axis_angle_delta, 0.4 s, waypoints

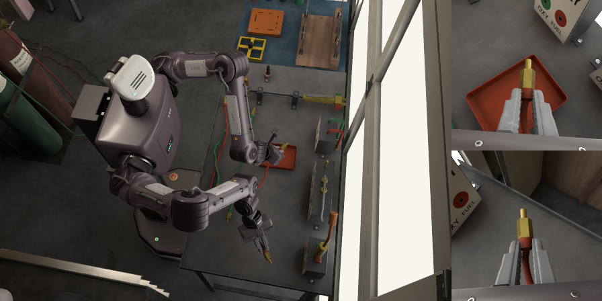R 509 -287 105, 36 -48 -80, -80 -60 1, 13. L 512 104 107, 37 48 -79, 79 -61 0, 13. Base. Camera 528 -597 1493, -14 43 -89, 98 19 -7

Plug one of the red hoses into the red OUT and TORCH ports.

right position: 5.1 -1.5 -0.1; rotation: 0.00 -0.01 1.00 24.8; gripper: 0.0
left position: 5.1 -9.3 0.0; rotation: -0.01 -0.01 -1.00 25.5; gripper: 0.0
base: 0.0 0.0 0.0
